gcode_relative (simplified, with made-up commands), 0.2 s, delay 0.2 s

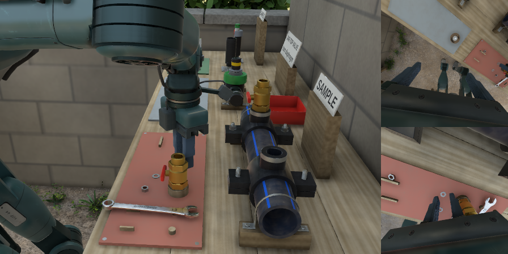R 419 -161 42, 1 0 -100, 20 -98 1, 25. L 416 205 263, 0 0 -100, 0 -100 0, 110. Base. Camera 237 -776 413, 27 86 -42, 95 -30 1

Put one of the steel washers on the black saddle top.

T1 G91 G1 X0.1 Y0.0 Z-1.3 A0.0 B0.5 C0.5 S25.2
